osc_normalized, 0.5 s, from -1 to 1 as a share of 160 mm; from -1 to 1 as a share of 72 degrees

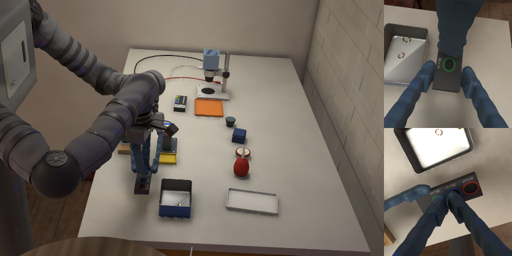R 475 -123 115, 6 5 -100, -20 -98 -6, 1. L 473 -81 86, 5 -70 -71, -100 -3 -5, 39. Camera 610 -1240 944, -1 85 -52, 100 5 7

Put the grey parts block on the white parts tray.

[-0.006, 0.005, -0.074, 0.000, 0.000, 0.000, 1.00, 0.000, 0.000, 0.000, 0.000, 0.000, 0.000, 0.52]
